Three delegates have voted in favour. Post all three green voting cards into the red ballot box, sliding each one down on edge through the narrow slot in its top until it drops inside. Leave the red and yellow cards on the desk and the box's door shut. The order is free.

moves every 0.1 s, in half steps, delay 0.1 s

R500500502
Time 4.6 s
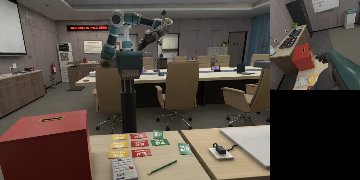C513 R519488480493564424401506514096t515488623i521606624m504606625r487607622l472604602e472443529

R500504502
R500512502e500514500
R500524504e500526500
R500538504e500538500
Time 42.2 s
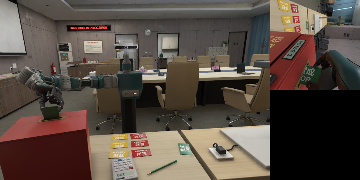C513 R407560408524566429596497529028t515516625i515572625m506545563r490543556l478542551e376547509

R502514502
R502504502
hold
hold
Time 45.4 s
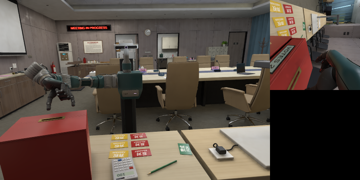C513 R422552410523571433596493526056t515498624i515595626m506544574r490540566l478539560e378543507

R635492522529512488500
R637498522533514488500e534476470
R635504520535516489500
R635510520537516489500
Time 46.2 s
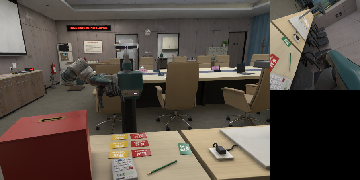C513 R476555418525592469596472494056t515498624i515595626m506544574r490540566l478539560e396535494

R631534518543522489500
R629538518543522489500
R627542517543522489500
R625548517543522491500
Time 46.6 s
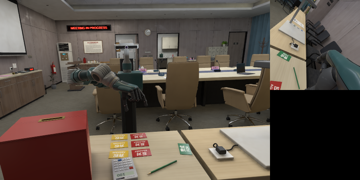C513 R503563422530595494591470471056t515498624i515595626m506544574r490540566l478539560e412534486

R623554517543522493500
R621558517541520493500
R617566515538520495500
R611574516536520495500
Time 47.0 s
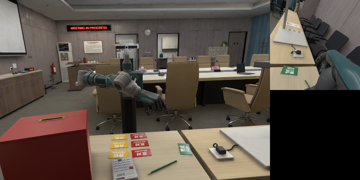C513 R528574425535592518583478450056t515498624i515595626m506544574r490540566l478539560e432538481

R607582516534520497500
R599590515532518496500e599540495
R587600512528516498500e596540503
R570602509522514498500e584554504
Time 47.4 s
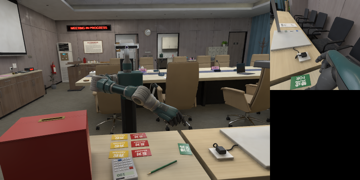C513 R549591428541584535576490435056t515498624i515595626m506544574r490540566l478539560e451545479

R550598508518512497500
R530586504514510499500
R516568503
R508546505502502500500e516550505
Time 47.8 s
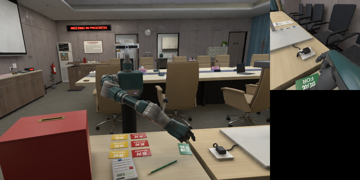C513 R558610430545579543570499429056t515498624i515595626m506544574r490540566l478539560e461557481

R502522504e506532502
hold
hold
hold
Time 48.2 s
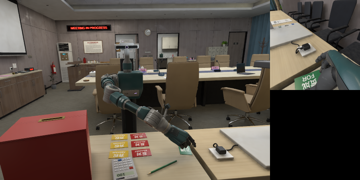C513 R559615430545579543570499429056t515498624i515595626m506544574r490540566l478539560e461561481

R500500502
R500502502
R500516502
R498532502500498500500
R498542504
